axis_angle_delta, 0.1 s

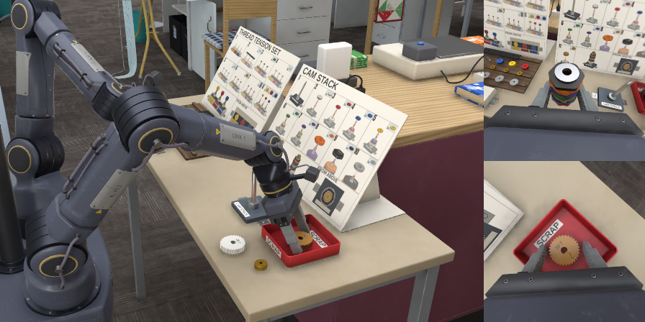R 557 -285 19, 32 -28 -91, -66 -75 0, 69. L 421 50 166, 85 16 -50, 18 -98 0, 47. Base. Camera 23 -1162 723, 36 81 -45, 92 -40 1

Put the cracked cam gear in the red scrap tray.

right position: 0.0 0.0 0.2; rotation: -0.20 -0.84 0.50 0.1
left position: 0.0 0.0 0.0; gripper: 3.7
base: 0.0 0.0 0.0
